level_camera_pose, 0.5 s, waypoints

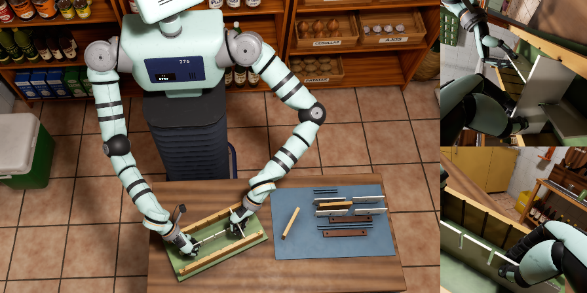R -141 1416 335, 38 91 18, 43 0 -90, 0, tips 13 30 104, 18 43 105, 4 44 104. L 11 1386 380, 11 91 -40, 90 8 43, 0, tips 13 -32 104, 18 -44 106, 4 -46 105. Base. Camera 1487, -4 89 45, 100 4 0
R465854334538591518543500410000t500500500i500500500m500500500 L503847345511591460590508543000t500500500i500500500m500500500 B500500500

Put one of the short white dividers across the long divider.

Rt500507498i499494497m500498499 L503848345511591460590508543000t502491497i499508497m500502499
